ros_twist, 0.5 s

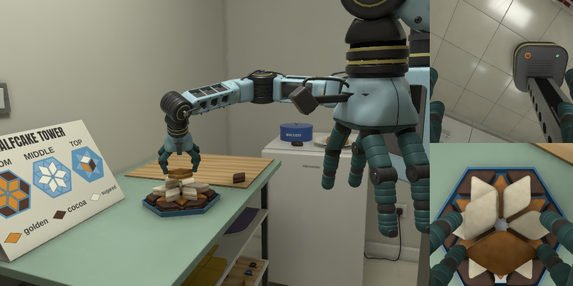R 569 -360 128, 0 -48 -87, -100 -1 0, 70, tips 19 -43 131, 19 43 131, -19 43 131, -19 -44 131. L 360 338 270, 0 0 -100, 0 -100 0, 112, tips 19 66 131, 19 -66 131, -19 -66 131, -19 66 131. Base. Camera 569 688 419, -10 -97 -21, -99 11 -4

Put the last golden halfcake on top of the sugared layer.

right_twist: {linear: {x: 0.000, y: -0.001, z: -0.059}, angular: {x: 0.00, y: 0.01, z: 0.00}}
right_gripper: {position: 0.073}
right_thumb: {thumb_x: 0.000, thumb_y: -0.006, thumb_z: 0.000}
right_index: {index_x: 0.000, index_y: 0.006, index_z: 0.000}
right_middle: {middle_x: 0.000, middle_y: 0.006, middle_z: 0.000}
right_ring: {ring_x: 0.000, ring_y: -0.004, ring_z: -0.001}
left_twist: {linear: {x: -0.001, y: 0.000, z: 0.000}, angular: {x: 0.00, y: 0.00, z: 0.00}}
left_gripper: {position: 0.112}
left_thumb: {thumb_x: 0.000, thumb_y: 0.000, thumb_z: 0.000}
left_index: {index_x: 0.000, index_y: 0.000, index_z: 0.000}
left_middle: {middle_x: 0.000, middle_y: 0.000, middle_z: 0.000}
left_ring: {ring_x: 0.000, ring_y: 0.000, ring_z: 0.000}
cmd_vel: {linear: {x: 0.000, y: 0.000}, angular: {z: 0.000}}
